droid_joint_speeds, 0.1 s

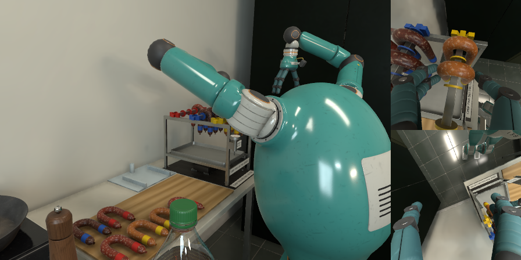R joints 123 91 -66 115 127 -111 -30, 329 -279 402, 0 0 -100, 0 100 0, 126, tips 0 -75 146, 12 74 147, -12 74 147. L joints 128 57 -97 121 -99 34 -46, 448 -58 280, 36 -59 -72, -87 -50 -2, 64, tips 0 42 145, 12 -40 147, -12 -37 147. Torso joints 460. Base. Camera -476 757 504, 81 -54 -23, -55 -83 1

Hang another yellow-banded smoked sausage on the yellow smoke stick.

[0.00, 0.00, 0.00, -0.01, 0.00, 0.00, 0.00, 0.00, 0.000, 0.000, 0.000, 0.000, 0.000, 0.000, 0.000, 0.000, 0.000, 0.00, 0.00, 0.00, -0.01, 0.01, 0.00, -0.01, 0.47, 0.000, 0.020, 0.000, 0.000, -0.019, -0.005, 0.000, -0.017, -0.005, -0.001, 0.000, 0.000, 0.00]
